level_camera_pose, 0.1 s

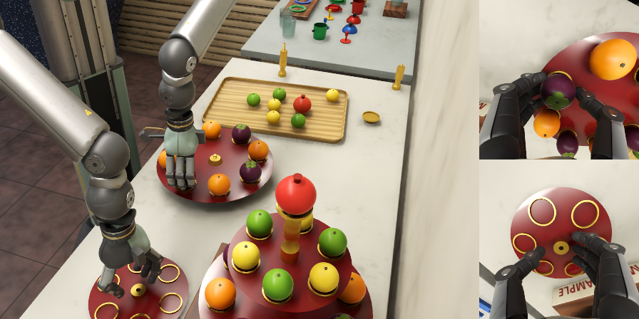R -216 740 528, 0 100 0, 67 0 75, 43, tips 0 -32 145, 23 29 146, 0 29 146, -23 29 146. L -134 706 812, -1 100 0, 8 0 100, 49, tips 0 33 145, 23 -28 146, 0 -34 147, -23 -27 146. Base. Camera 1585, 0 63 78, 100 0 0
R446685382500600500567500575043t500500500i500500500m500500500r500500500 L466676453499600500508500600049t500500500i500500500m500500500r500500500 B500500500

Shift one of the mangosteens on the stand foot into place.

L466677453499600500508500600035t500493499i500502500m500509499
